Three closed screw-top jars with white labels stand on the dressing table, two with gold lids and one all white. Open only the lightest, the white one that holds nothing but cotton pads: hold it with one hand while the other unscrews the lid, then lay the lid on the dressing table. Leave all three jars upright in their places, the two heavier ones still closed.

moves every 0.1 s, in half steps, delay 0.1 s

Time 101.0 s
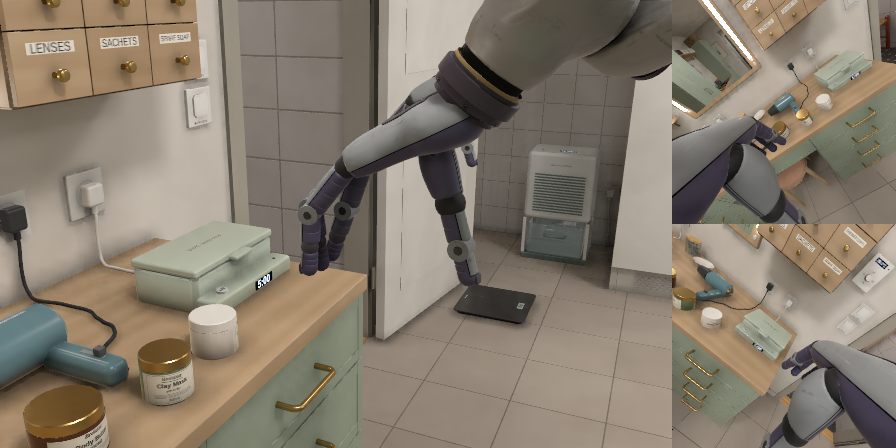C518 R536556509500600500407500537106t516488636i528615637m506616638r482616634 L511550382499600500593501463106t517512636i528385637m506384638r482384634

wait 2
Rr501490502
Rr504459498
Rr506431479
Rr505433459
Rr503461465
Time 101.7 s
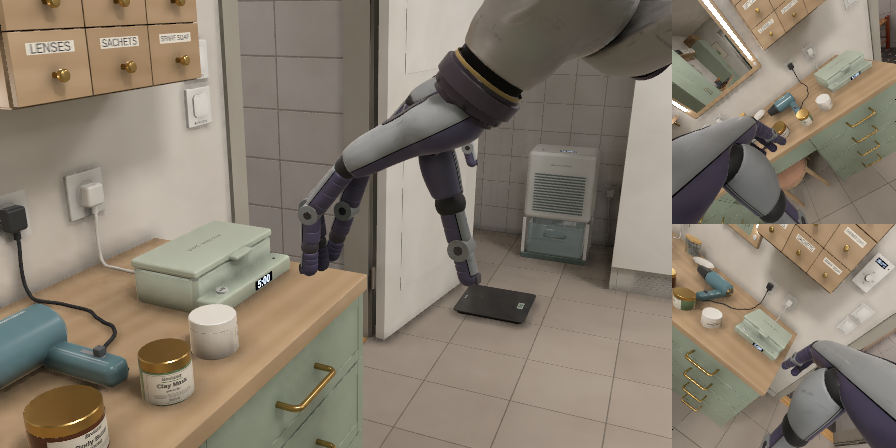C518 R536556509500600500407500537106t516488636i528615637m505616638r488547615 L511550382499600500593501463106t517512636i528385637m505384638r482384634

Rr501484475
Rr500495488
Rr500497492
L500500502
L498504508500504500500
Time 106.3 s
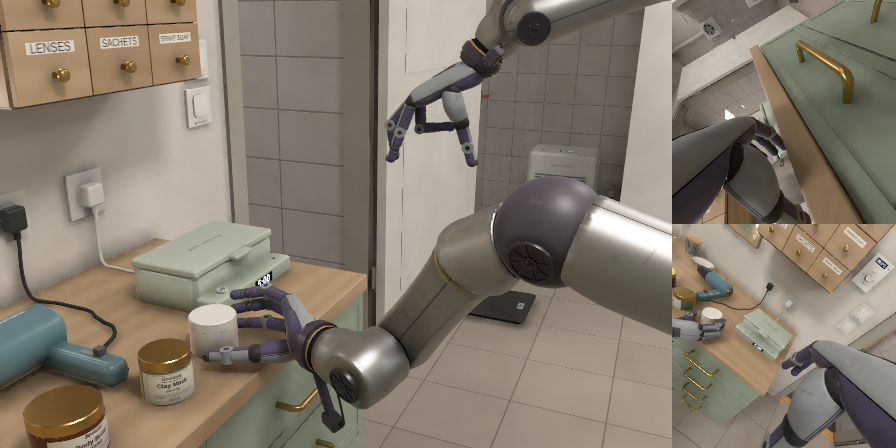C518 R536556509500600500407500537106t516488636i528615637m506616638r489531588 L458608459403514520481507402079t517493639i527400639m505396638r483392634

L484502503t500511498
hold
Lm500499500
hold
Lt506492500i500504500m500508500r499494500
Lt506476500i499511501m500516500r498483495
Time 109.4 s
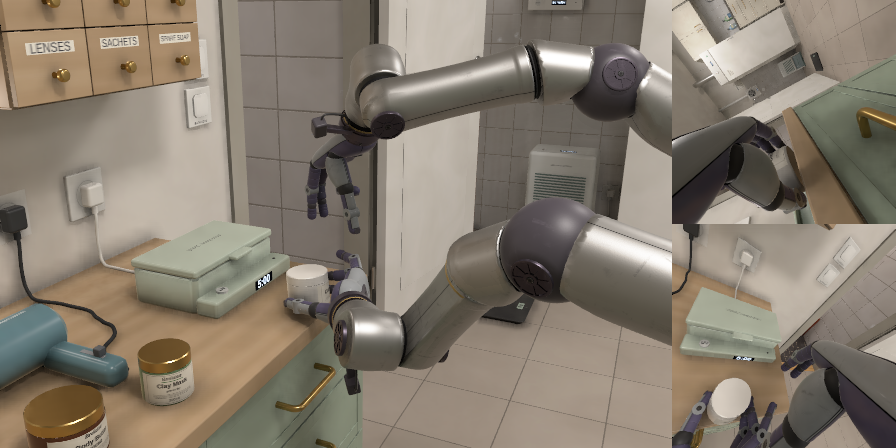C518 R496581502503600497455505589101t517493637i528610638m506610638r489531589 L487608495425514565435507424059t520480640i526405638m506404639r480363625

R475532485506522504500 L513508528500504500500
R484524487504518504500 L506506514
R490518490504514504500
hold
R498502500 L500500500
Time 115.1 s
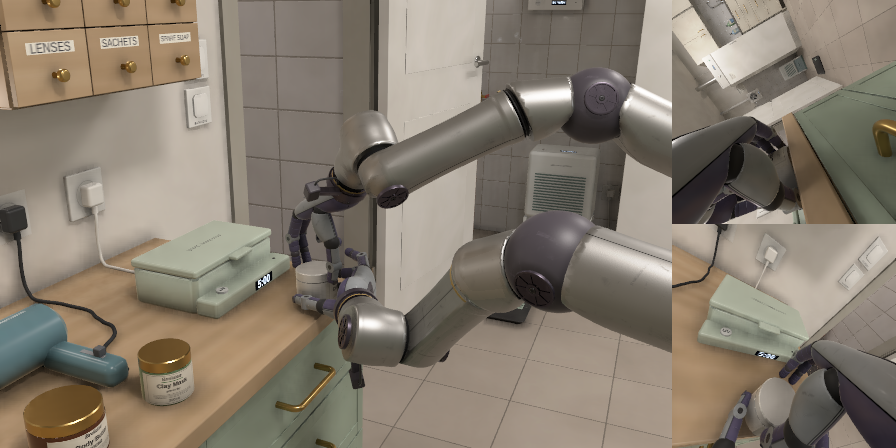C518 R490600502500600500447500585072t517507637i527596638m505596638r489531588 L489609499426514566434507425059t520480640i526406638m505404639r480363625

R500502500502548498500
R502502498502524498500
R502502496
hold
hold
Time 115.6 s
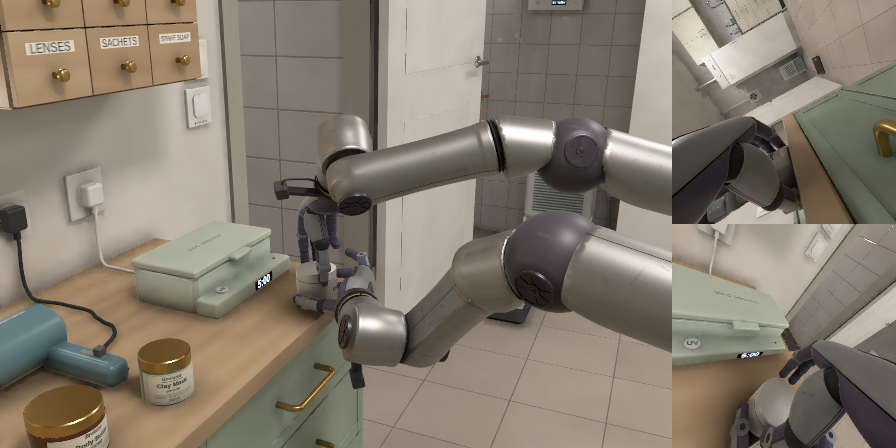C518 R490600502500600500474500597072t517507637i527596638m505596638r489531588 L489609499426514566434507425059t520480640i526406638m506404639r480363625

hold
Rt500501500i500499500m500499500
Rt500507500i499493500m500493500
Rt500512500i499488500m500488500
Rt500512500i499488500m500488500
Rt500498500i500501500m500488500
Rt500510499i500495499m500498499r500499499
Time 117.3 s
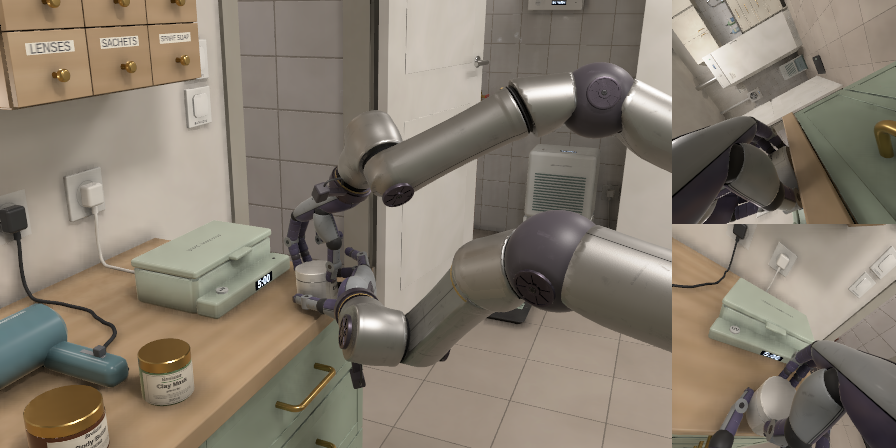C518 R490600502500600500423500564053t517516637i526588638m505584637r489527574 L489609499426514566434507425059t520480640i526406638m505404640r480363625

R500496500498438500500r500500497
R500496502498442500500
R500496502500444500500
R500498502500444500500
R500496500500446500500
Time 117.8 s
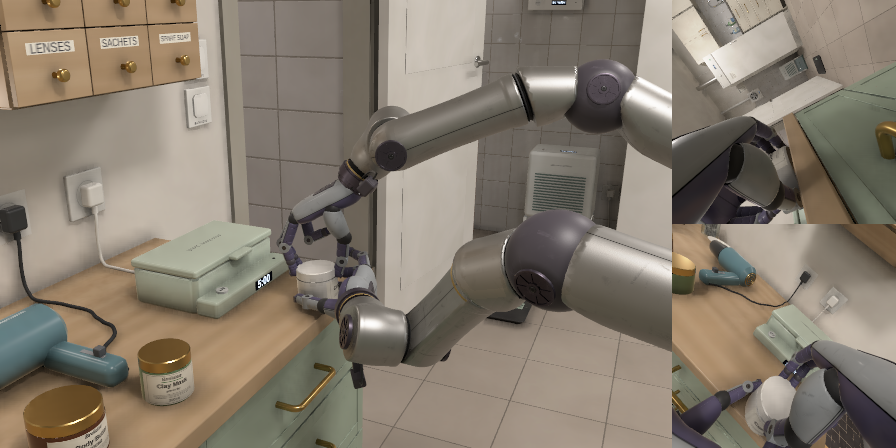C518 R490600502500600500401500513053t517517637i526588638m506584638r489528571 L489609499426514566434507425059t520480640i526405638m505404640r480363625

R500496498500462500500
R500496498498484500500 L498502498
hold
hold
Rt502535491i498478496m500482494
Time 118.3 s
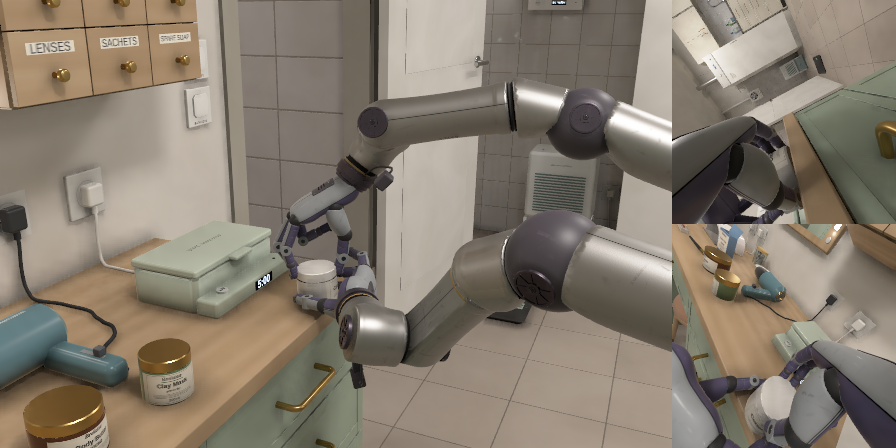C518 R490600502500600499400500491053t517517637i526588638m505584638r489528571 L489608499426514566434507425059t521480640i526405638m506404640r480363625

Rt500515498i499491499m500493498
Rt500499500i500501500m500501500
Rt500499500i500501500m500501500
R502498500t500499500i500501500m500501500
Rt500499500i500501500m500501500
Rt500496500i500504500m500503500r500500501
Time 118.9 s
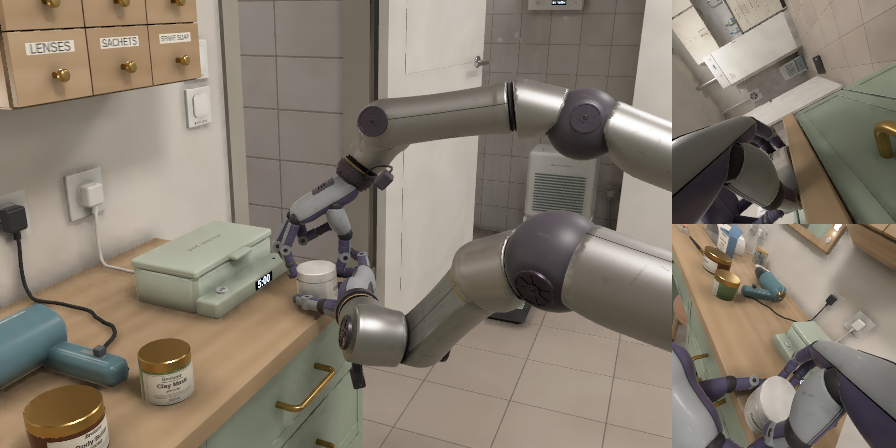C518 R490600502500600499400500491059t517513637i526590638m505587638r489528571 L489609499426514566434507425059t520480640i526406638m506404640r480363625

Rt500491500i501509500m500509499r500501509
Rt500493500m500510499r500501511
Rt500497500i500503500m500505500r500501511
Rt500501500i500498500r500502509
R500502500502514500500i500496500r500502506
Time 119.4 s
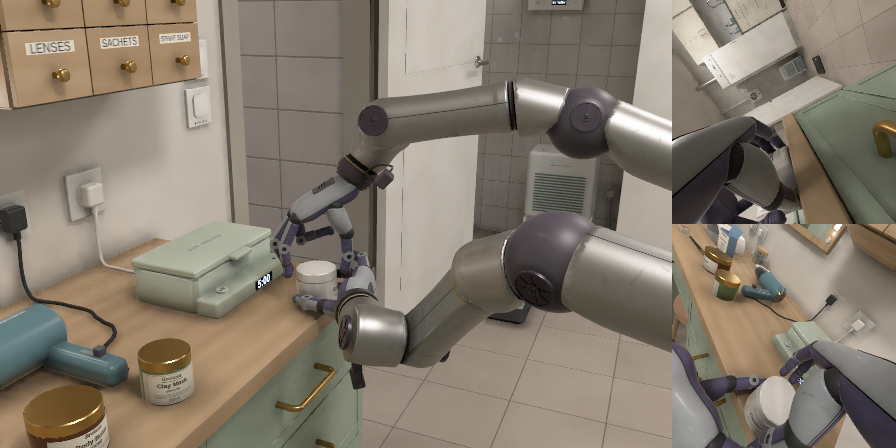C518 R490599502500600500400500491076t517506637i527599638m506597637r489528581 L489609499426514566434507425059t520480640i526406638m505404640r480363625

R500502502502534500500m500499500r500502504
R500500500500546500500i500499500
R500500500500554500500
R500498498500556500500
R498498496500558500500
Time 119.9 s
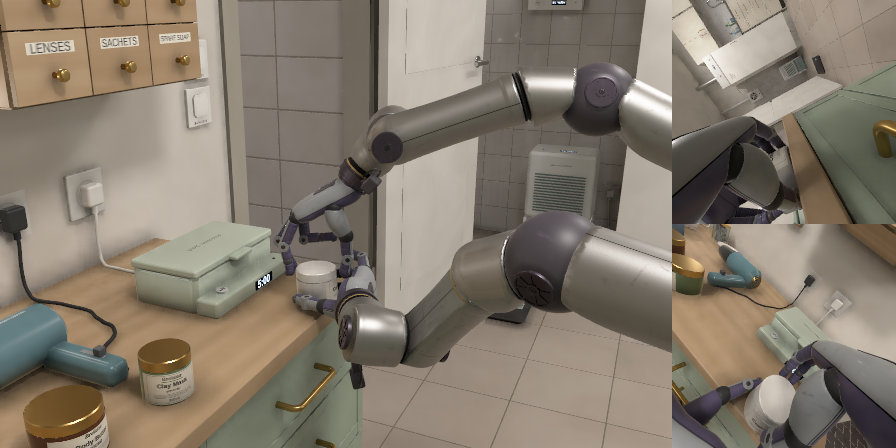C518 R490600502501600500404501529072t517507637i527595638m506596638r489531588 L489609499426514566434507425059t520480640i526406638m505404640r480363625

R498502498502562500500
R498500498502566502500
R498500500502574502500
R498500502502582500500
R498500500502574498500
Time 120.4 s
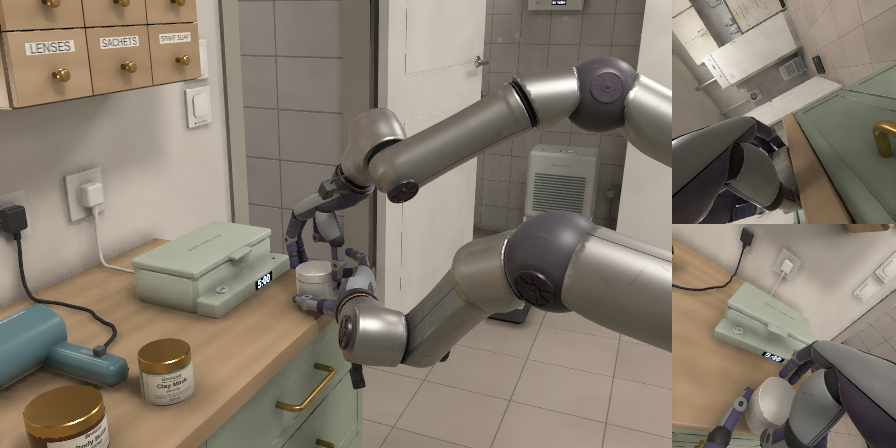C518 R490599502500600499434500576072t517507637i527596638m505596638r489531588 L489609499426514566434507425059t520480640i526406638m505404640r480363625

R500502498502558498500
R502504498500536498500
hold
hold
hold
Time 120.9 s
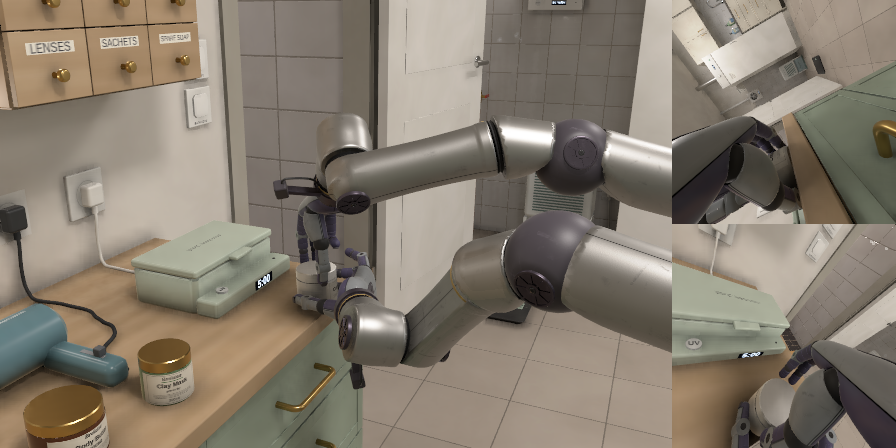C518 R490599502500600500474500597072t517507637i527596638m505596638r489531588 L489609499426514566434507425059t520480640i526406638m505404640r480363625

Rt500502500i500498500m500498500
R500500500t500508500i499493500m500493500
Rt500512500i499488500m500488500
Rt500512500i499488500m500488500
Rt500498500i500496500m500489500
Rt500512499i500495499m500496498r500499499
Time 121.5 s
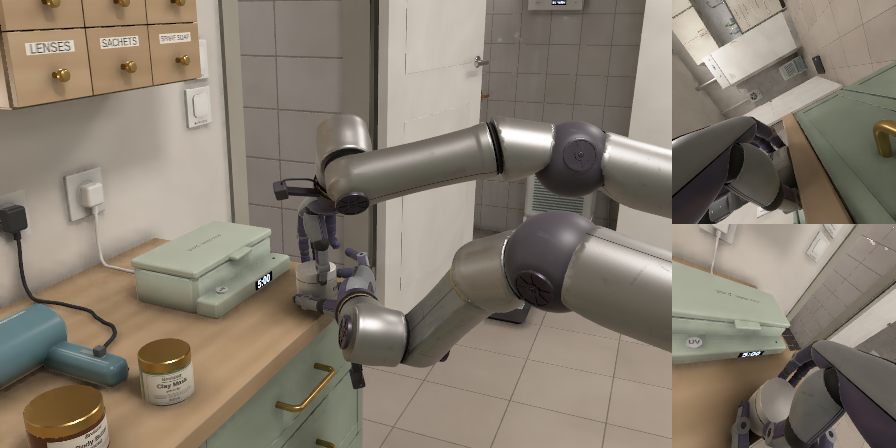C518 R490600502500600500474500596057t517513637i526587638m505586638r489531588 L489609499426514566434507425059t520480640i526406638m506404640r480363625

Rt502529495i499488498m500490496r500498495
Rt503545488i499481496m500483493
Rt503541489i498479496m500481494r500499495
R500498502500486500500t503541488i498476495m500477493r500499495
R500498502500466502500r500499495
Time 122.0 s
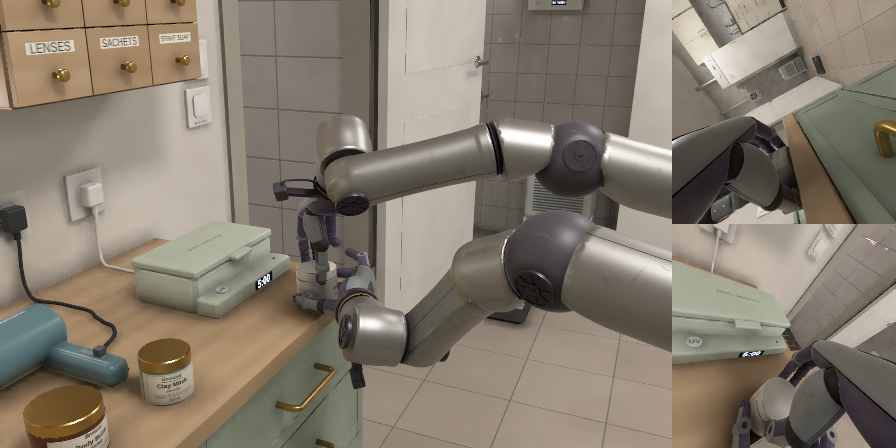C518 R490600502500600500474500596053t517517636i526587638m506586638r489529583 L489609499426514566434507425059t519480640i526406638m505404640r480363625

R502496502500442502500r500499495
R500496500498422500500t501541488r500499495
R502496500498420500500r500499495
R502496500498428502500r500500495
R502498500498434502500
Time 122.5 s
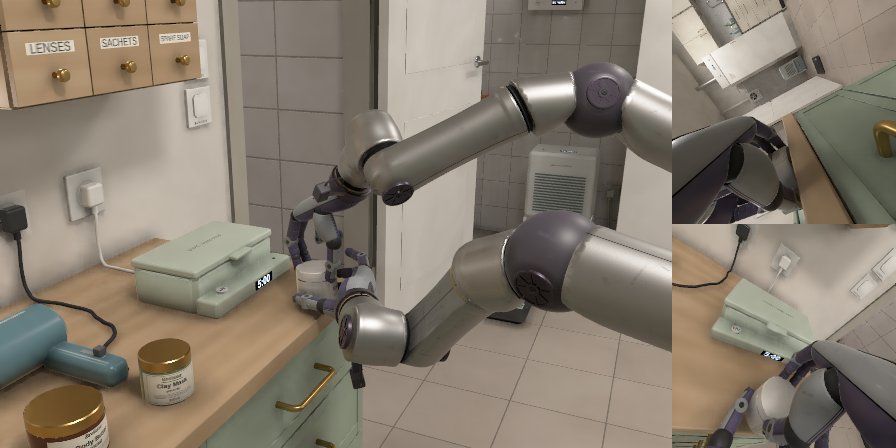C518 R490600502501600501422500563052t519517637i526587638m506586638r489527574 L489609499426514566434507425059t519480640i526406638m506404640r480363625

R500498502498438502500
R500496502498442500500
R500498502500444500500
R500498500500444500500t499540488r500500499
R500496500498446500500
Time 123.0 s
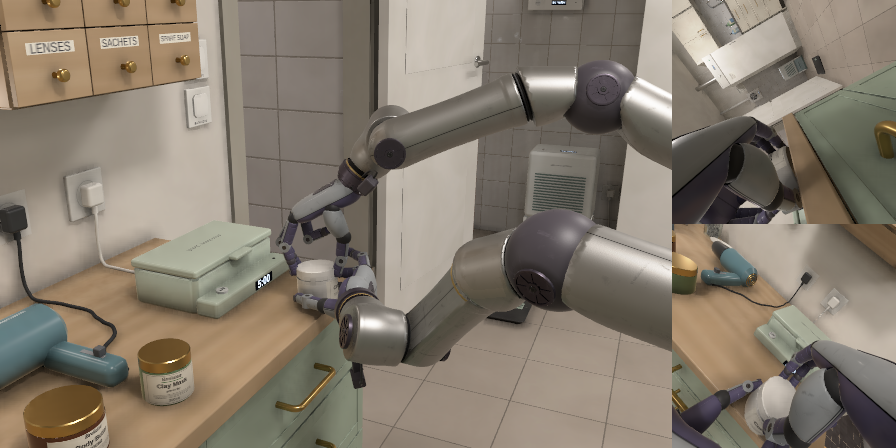C518 R490600502500600501401500512052t519518637i526587638m505586638r489528571 L489609499426514566434507425059t519480640i526406638m505404640r480363625

R500498498498464500500
hold
R502498500
hold
Rt500533492i499481497m500481494
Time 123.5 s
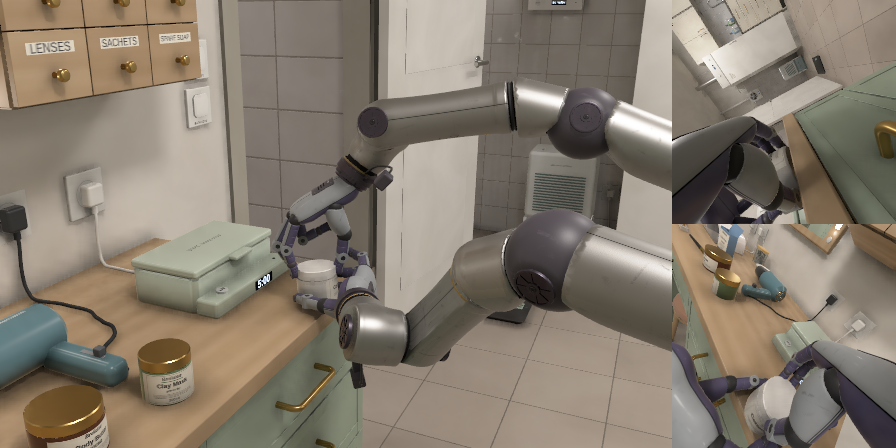C518 R490600502500600500400500491052t517518637i526586638m506586638r489528571 L489609499426514566434507425059t519480640i526406638m505404640r480363625

Rt500513498i500493499m500493498
Rt500499500i500501500m500501500
Rt500499500i500501500m500501500
Rt500499500i500501500m500501500
Rt499499500i500501500m500501500
Rt499495500i500503500m500504500r500500502
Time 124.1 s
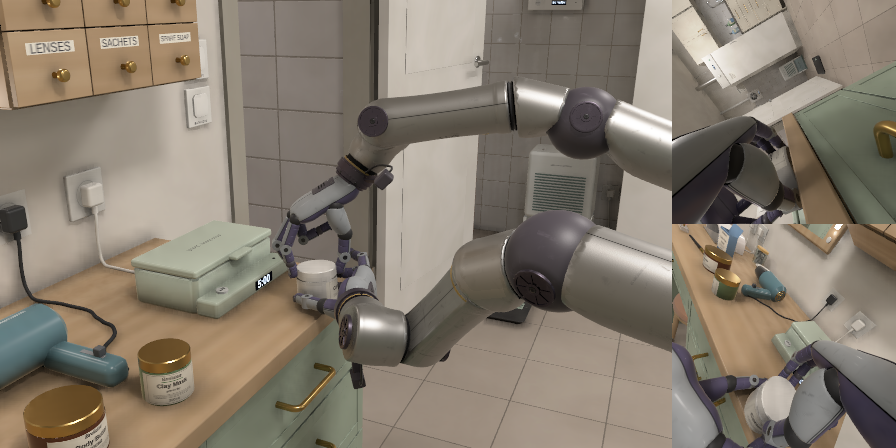C518 R490600502500600500400500491059t518515637i526590638m505589638r489528571 L489609499426514566434507425059t519480640i526406638m506404640r480363625

Rt499490500i501509500m500509500r500501509
Rt499492500i501509500r500501510
Rt500497500i500504500m500503500r500502510
R500500500500502500500i500498500m500499500r500502509
R500500500500516500500t500501500
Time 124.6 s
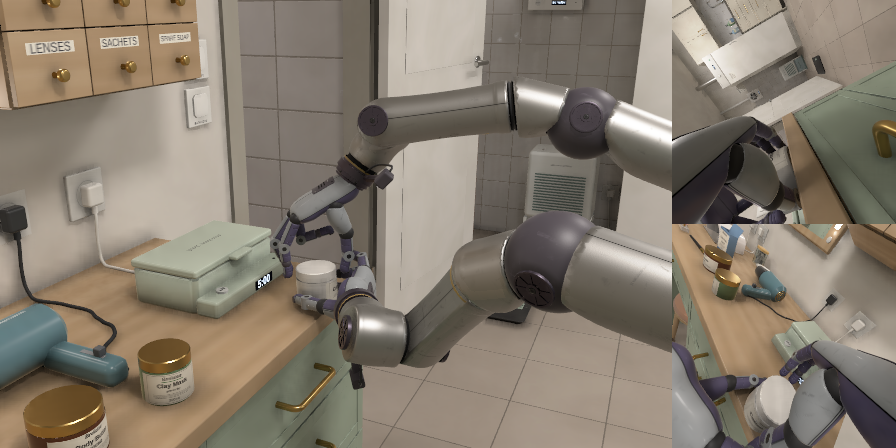C518 R490599502500600500400500491076t517506637i527599638m506598638r489529581 L489609499426514566434507425059t520480640i526406638m506404640r480363625

R500500500500534500500i500497500r500501504
R500500500500548500500
R500500500500554500500
R500500496500554500500
R498500496502558500500
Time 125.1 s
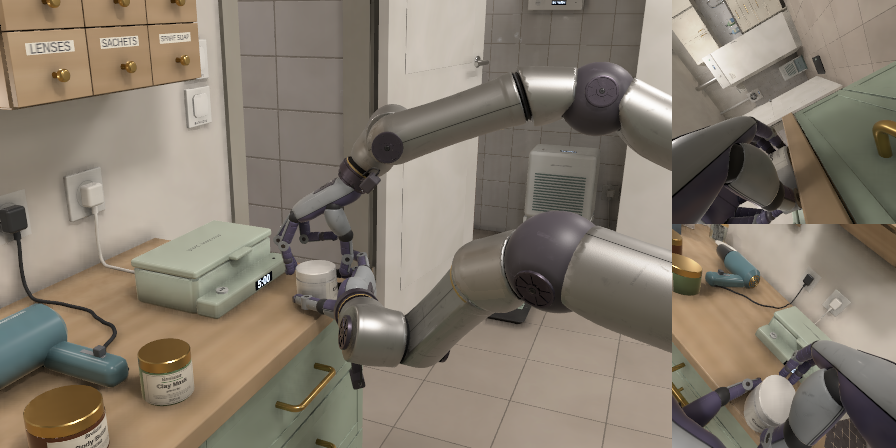C518 R490600502501600499403501525072t517507637i527595638m505596638r489530588 L489609499426514566434507425059t520480640i526406638m505404640r480363625

R498500498502564502500
R498500500502568502500
R498500500502576500500
R496500500502582500500
R498500500502572500500
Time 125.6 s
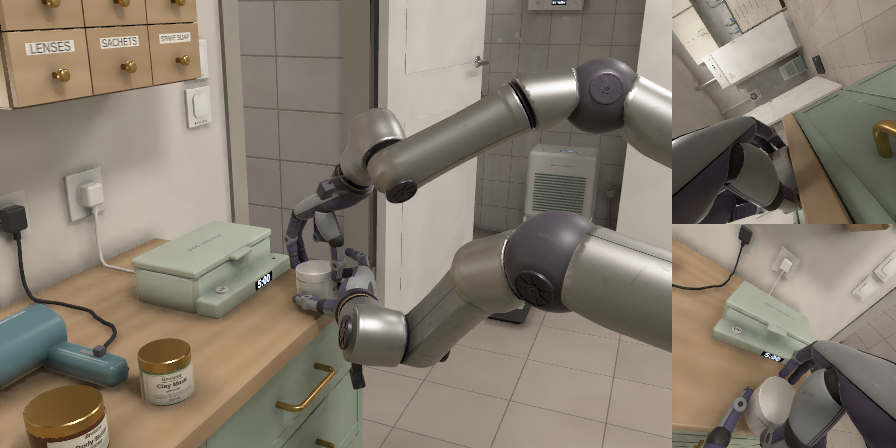C518 R490599502500600500442500581072t517507637i527595638m506596638r489530588 L489609499426514566434507425059t520480640i526406638m506404640r480363625

R500502500502556500500
R502502498500534498500
hold
hold
hold
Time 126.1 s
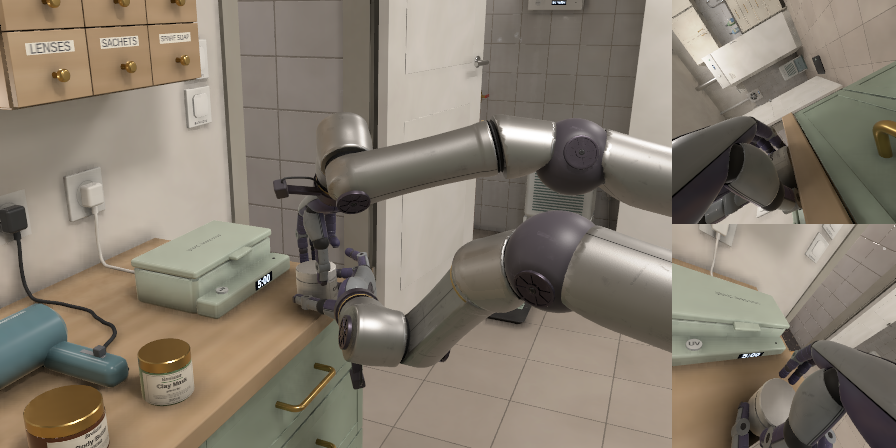C518 R490599502500600500474500596072t517507637i527595638m505596638r489530588 L489609499426514566434507425059t520480640i526406638m505404640r480363625

R500502500500500500500
hold
Rt500505500i500496500m500495500
Rt500510500i499490500m500490500
Rt500512500i499488500m500488500
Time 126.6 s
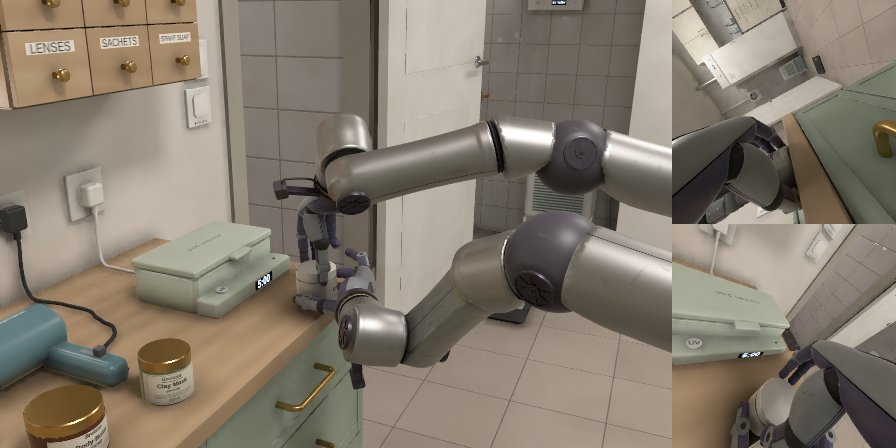C518 R490599502500600500474500596063t517511637i526591638m505591638r489530588 L489609499426514566434507425059t520480640i526406638m505404640r480363625

Rt500499500i499488500m500487500
Rt500504500i500499500m500499499
Rt501522497i499493499m500494497r500499497
Rt503540492i499486497m500488495r500498495
Rt504543489i498480496m500482494
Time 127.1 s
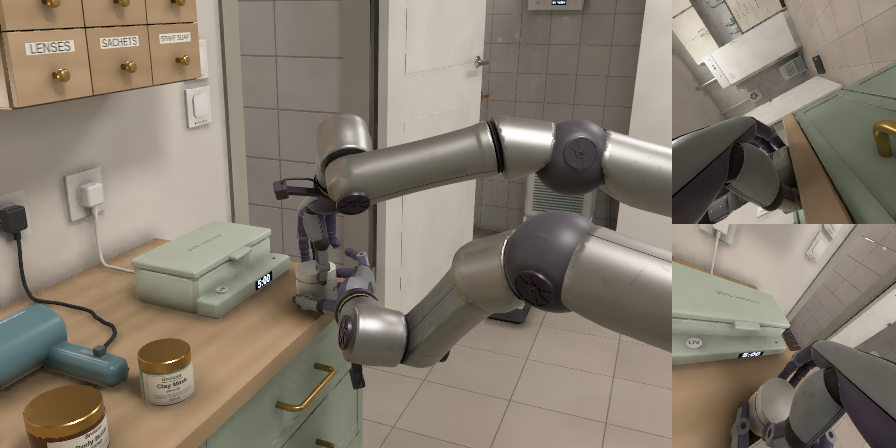C518 R490600502500600500474500596056t516514637i526587638m505585638r489530586 L489609499426514566434507425059t520480640i526406638m506404639r480363625

R500498502500494500500m500482494r500499495
R498496502502476500500t504543488i498476495m500479494r500499495
R498496502502454502500m500480494r500499495
R500496502500430502500t504544487r500499495
R500496500498418502500i498478495m500482494r500499495
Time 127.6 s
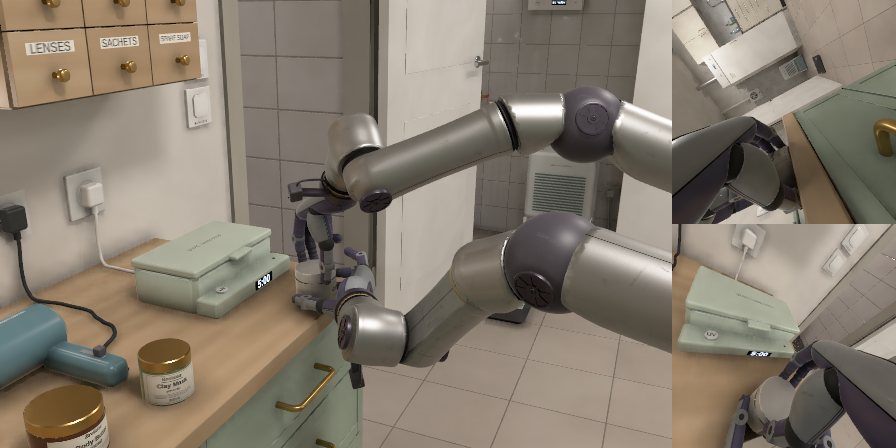C518 R490600502501600500444500583052t517515637i526585638m506583637r489528577 L489609499426514566434507425059t521480640i526406638m506405639r480363625

R500496500498422502500r500499495
R500494500500430502500
R500496502500436502500i498477495r500501497
R500498504498440500500
R500498502498442500500
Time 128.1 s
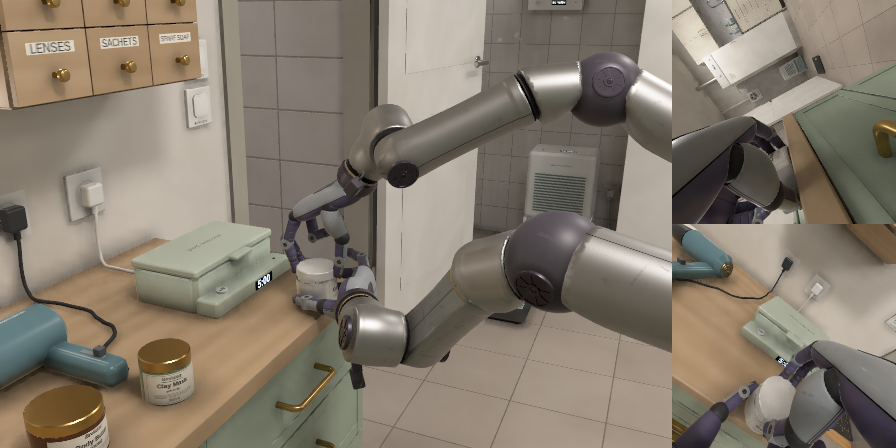C518 R490599502501600500407501537052t517515637i526585638m505583637r489527572 L489609499426514566434507425059t520480640i526406638m505405639r480363625

R500500500500444502500
R500500500500446500500
R500496498498456500500
R500490498498476500500
R500484500
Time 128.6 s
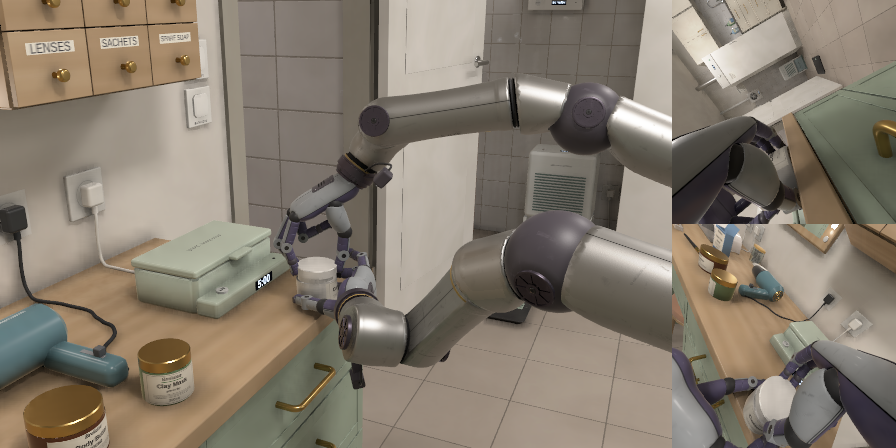C518 R490598502500600500400500492052t517515637i526585638m505583637r489528571 L489609499426514566434507425059t520480640i526406638m506405639r480363625

R500482498
R502484500
R502490502
hold
hold
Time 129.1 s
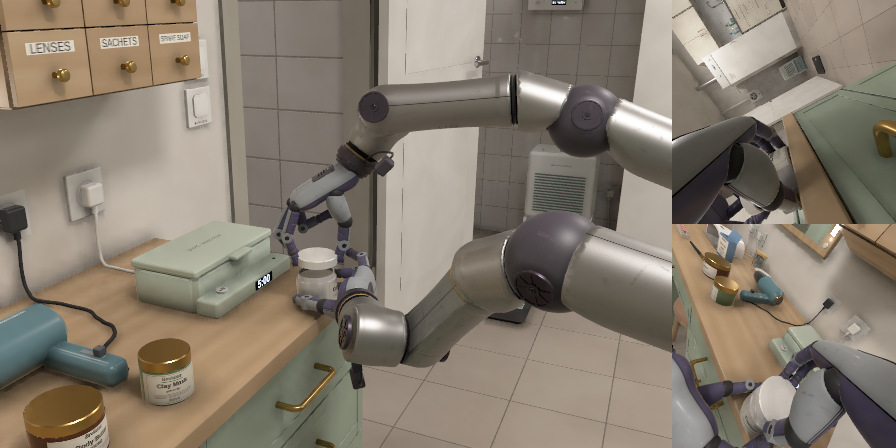C518 R490594502500600500400500491052t517515637i526585638m506583637r489528571 L489609499426514566434507425059t520480640i526406638m506405639r480363625

R500490500500508500500
R500478500500518502500 L498500498
R500468502500526502500 L493496484
R500466506500532502500t502544487r500500499 L485490468500498500500
R500466508502534502500 L476488453500492500500
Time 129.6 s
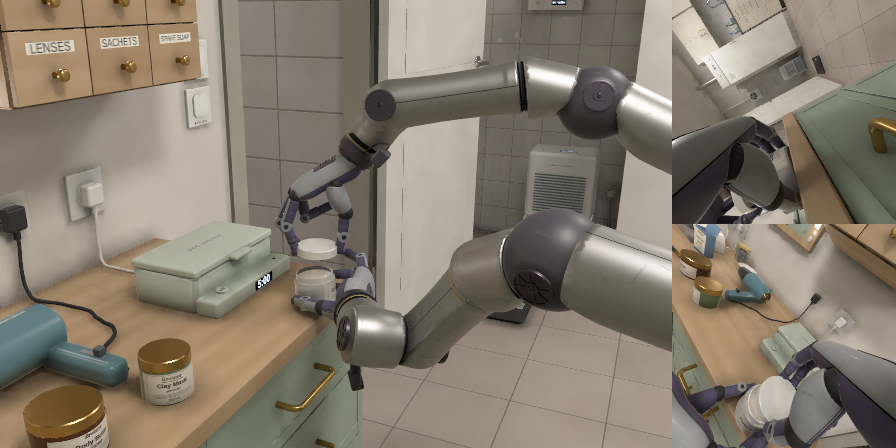C518 R490589502499600500400499510052t517515637i526585638m505583637r489528571 L487608495426514566435507425059t521480640i526406638m505405639r480363625

R500474512502534502500 L472488445500488500500
R498482514500534502500 L466490439500486500500
R498488514500534502500 L464494441500482500500
R499494516502534502500 L462494443500478500500
R497498516502534502500 L462496443500474500500
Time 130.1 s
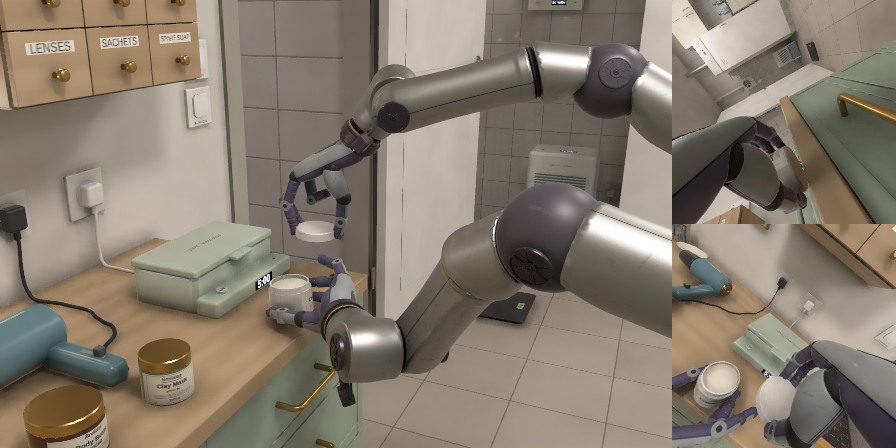C518 R490584506497600501409497541052t516516637i526585638m506583637r489528570 L478606479417514554447507416059t521480640i526406638m506405639r480363625

R497508518500534502500 L458498445500472500500
R497514520500536500500 L456502449498472500500
R497520520502536500500 L452502452498470500500
R495526518502534500500 L450504456500470500500
R495532518500534500500 L449506468500476500500
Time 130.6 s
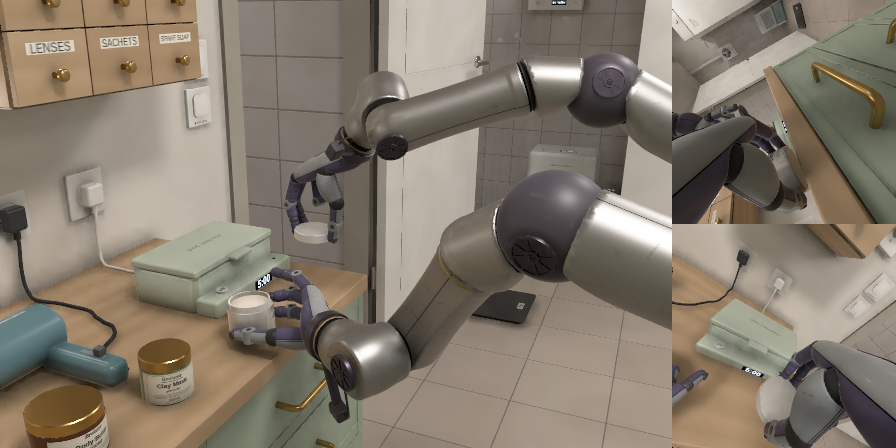C518 R489588512497600502427496569052t516516637i526585638m505583637r489528570 L465606464406514530471507405059t521480640i526406638m506405639r480363625

R495542516500534500500t505544487m500482495 L451510476500482500500
R494548514502524500500 L461510485500488500500
R494556514502514498500 L474512493
R496556512 L486508496500498500500
R494552506500502500500
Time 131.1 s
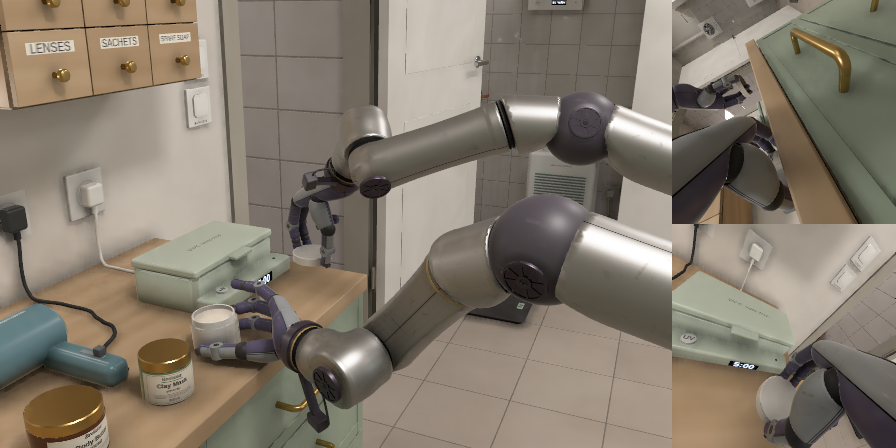C518 R488601516499600503442497581052t516516637i526585638m506583638r489528570 L455609460403514520480507402059t520480640i526406638m505405639r480363625

R496540504
R496530502
R498522500
R500518500
hold
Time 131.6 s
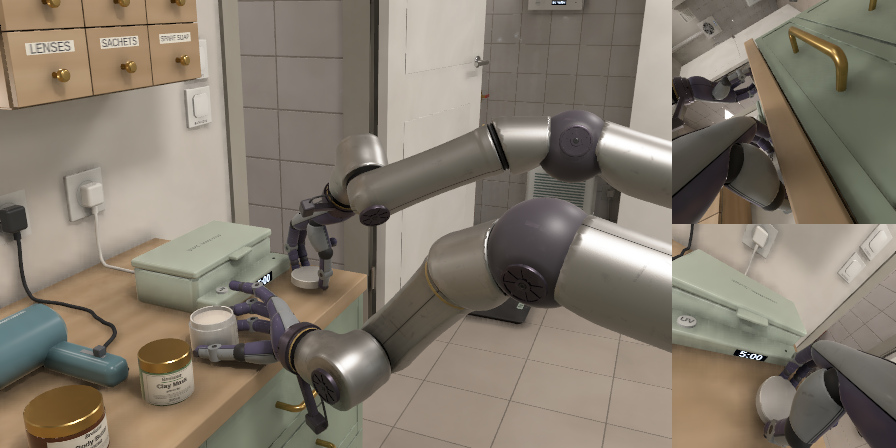C518 R487610516498600503442497582052t516516637i526585638m505583638r489528570 L455609460403514520480507402059t520480640i526406638m505405639r480363625

R500502500
hold
hold
Lt506499501i501492500m500491500r501509505
Lt511507501i500495501m500482500r501512506
Lt515509500m500482499
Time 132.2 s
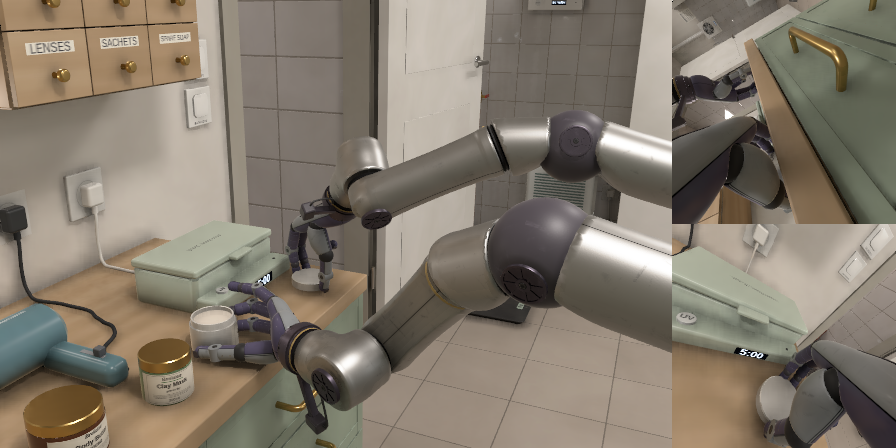C518 R487610516498600503442497582052t516516637i526585638m505583638r489528570 L455609460403514520480507402066t525481641i527401639m505397640r481371629

Lt511510499i500497501m500485499
Lt507507499i501495500m500498500
Lt507504499i501493499m500504500r500501500
Lt509501498i501494499m500506500
Lt512497497
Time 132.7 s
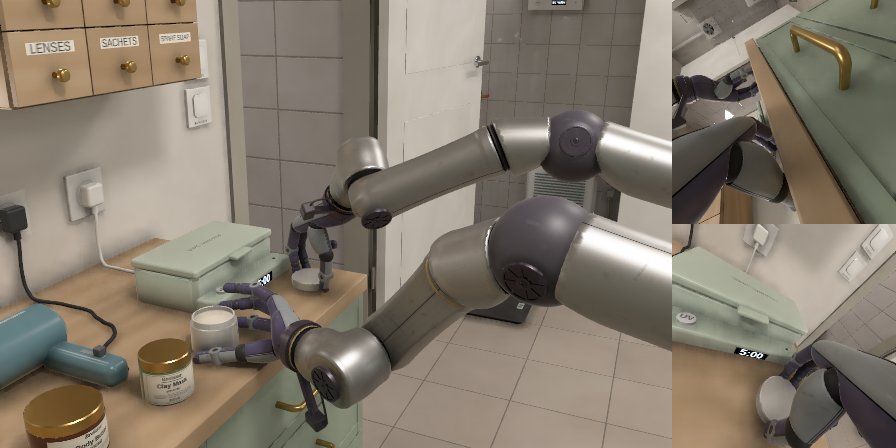C518 R487610516498600503442497582052t516516637i526585638m505583638r489528570 L455608460403513521480507402080t531487641i528393639m505389639r482376631

Lt513495496
Lt512493497
Lt511491499
Lt509490501
Rt504534492i499483497m500486496 Lt506495501
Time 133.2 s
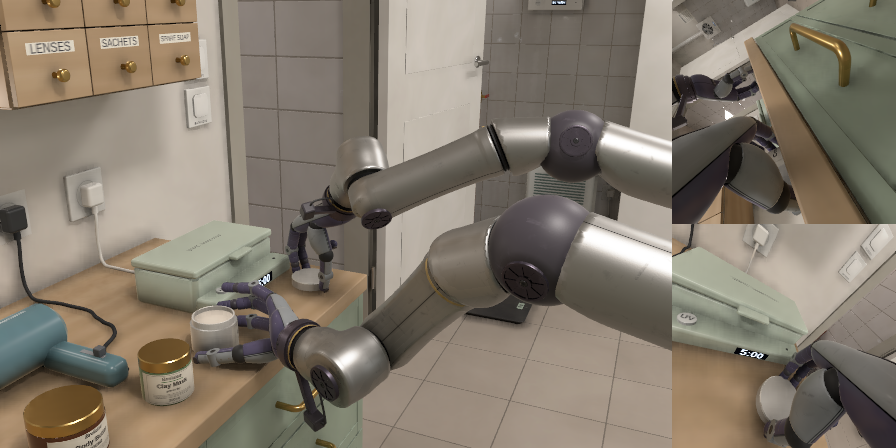C518 R487610516498600503442497582052t516516637i526585638m505583638r489528570 L455607460403513520481506402077t533484640i528392638m505390639r482376631

Rt501512499i500494499m500495499 Lt505495500
Rt500499500i500501500m500501500 Lt506498499
Rt499499500i500501500m500501500 Lt507499499
Rt499499500i500502500m500502500 Lt508500499
Rt500499500i500502500m500502500
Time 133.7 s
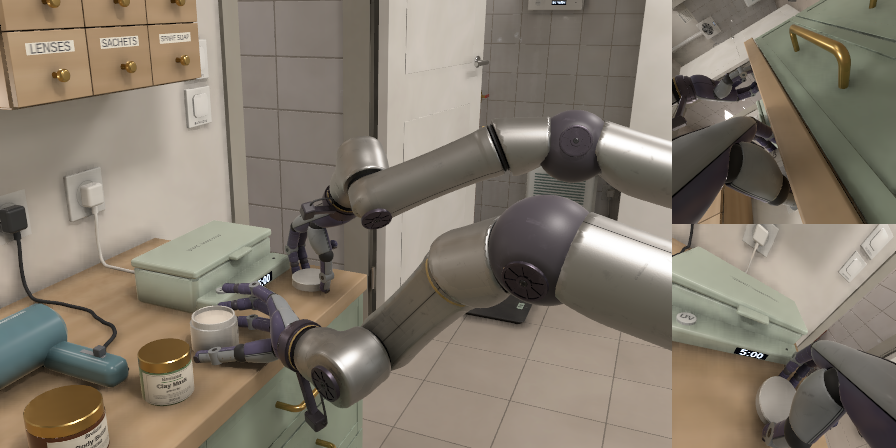C518 R487610516498600503442497582058t516512637i526587638m505585638r489528570 L455608460403513520480506402076t531483641i528392638m505390639r482376631

Rt500496499i500505500m500505500r500500503 Lt508500499
Rt500492499i501510500m500510500r500501510
Rt500492500i501511500m500511500r500501512
Rt500495500i501506500r500502510
Rt500499500i500501500r500502508 Lt509498499
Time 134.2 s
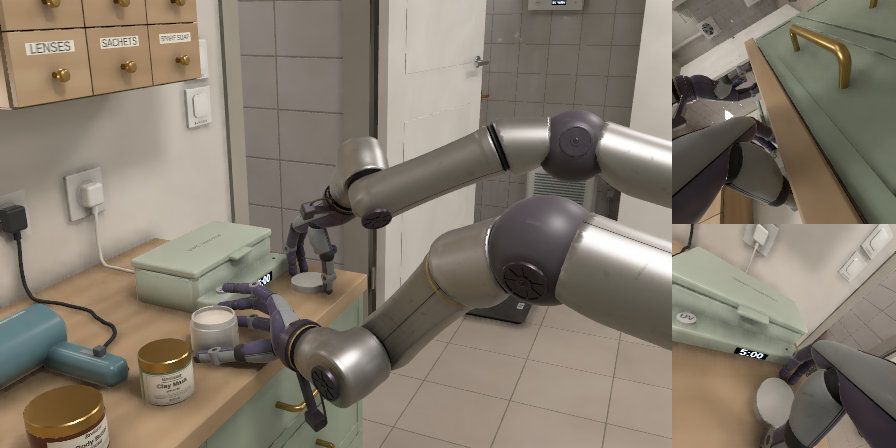C518 R487610516498600503442497582078t516503637i527599638m506598638r489529582 L455608460403513520480506402077t531484640i528392638m506390639r482376631

Rr500502506 Lt509497499
R500498500 L504508500t509495499
R500484500 L518506495
R500464500 L536504493
R504446498 L552496490
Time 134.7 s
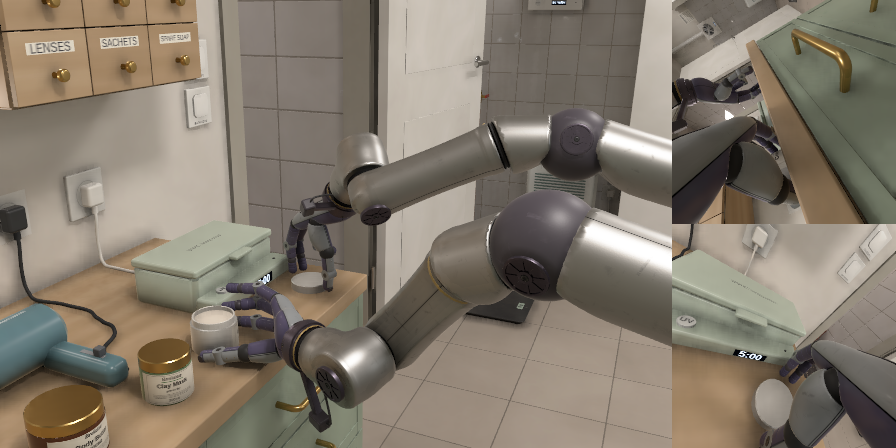C518 R487607516498600503442497582078t516504636i527599638m506598638r489531588 L457607459403513520480506402073t532480640i528392638m505390639r482376631

R512436494 L562486488t508499499
R522432489 L562474488t506501499
R532436485 L560464488t502504500
R537438485 L556454488t496513500
R541442483 L552450488t494520499i500499500
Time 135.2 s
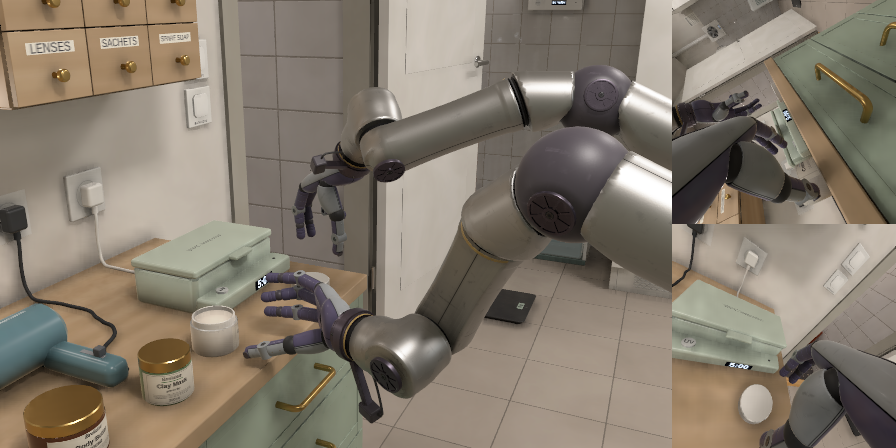C518 R494588513498600503442496582078t516504636i527599638m506598638r489531588 L475600456403514521480507402077t539484640i528392638m505390639r482376631

R539450483 L544452491t494520498m500500499
R535456483 L538456493t496515498
R528468487 L528466495t498509498
R522478491 L518476495t499506499
R512490496 L508486500
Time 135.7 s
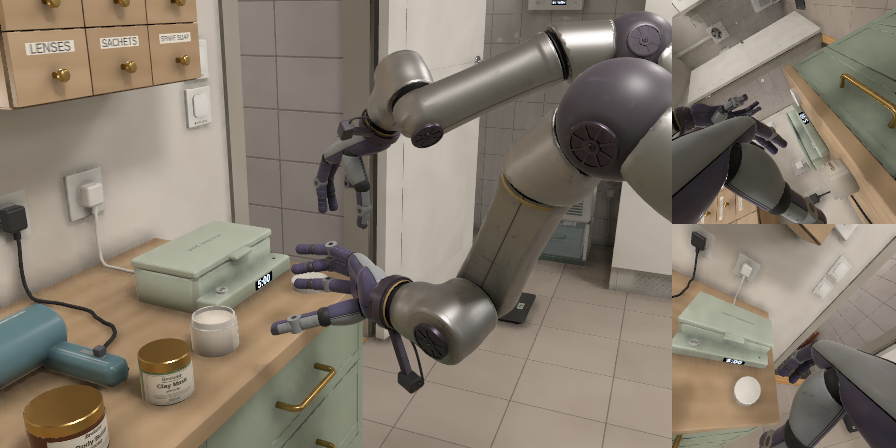C518 R502578509498600503442496582078t516504636i527599638m506598638r489531588 L484589454403514521480507402100t533507637i528390638m505390638r482376631

R504496498
L500500500
hold
hold
hold
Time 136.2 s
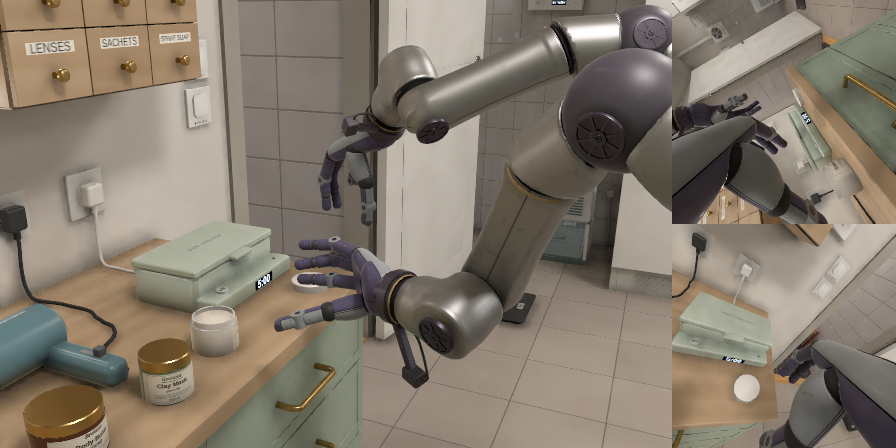C518 R503577509498600503442497582078t516504636i527599638m506598638r489531588 L484589454403514521480507402102t533508637i528390638m505390638r482376631

hold
hold
hold
hold
hold
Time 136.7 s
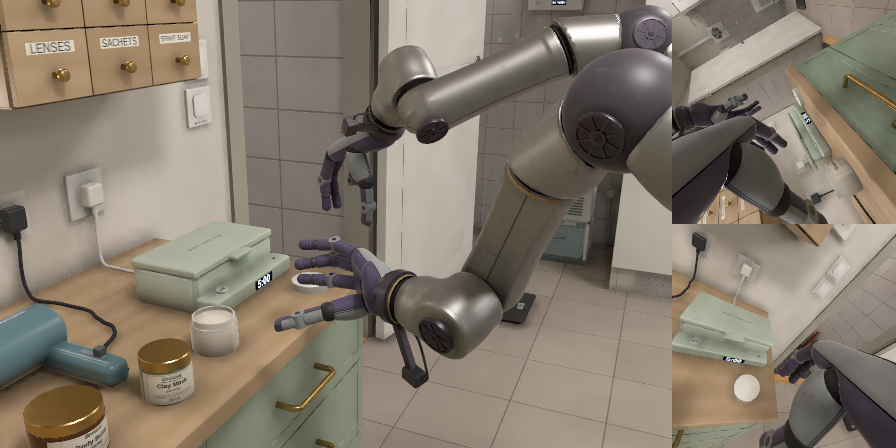C518 R503577509498600503442497582078t516504636i527599638m506598638r489531588 L484589454403514521480507402102t533508637i528390638m505390638r482376631

done
